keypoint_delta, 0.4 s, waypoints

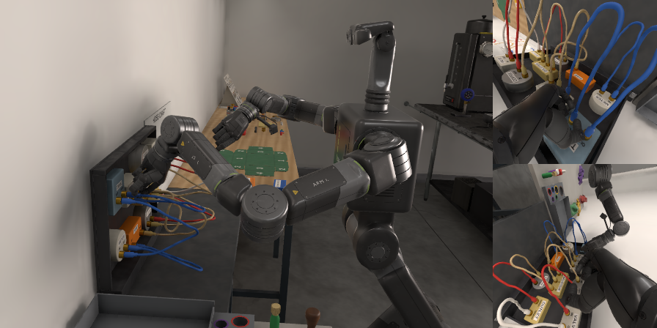R -81 373 1357, -72 69 3, -5 0 -100, 13, tips 17 27 106, 17 67 107, 7 44 74, -10 40 66, -22 39 59. L -272 426 1058, -70 62 -34, -2 -50 -86, 12, tips 18 -28 107, 17 -66 108, 6 -43 74, -10 -40 66, -22 -39 59. Base. Camera 1513, 1 29 96, 100 -4 0

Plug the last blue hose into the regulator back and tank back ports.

R501499499499501505499501496t500500500i501500501m500500500r500500500l501500499 L522475511499502504499497496t500500500i500500500m500501499r500500500l500500500 B500500500
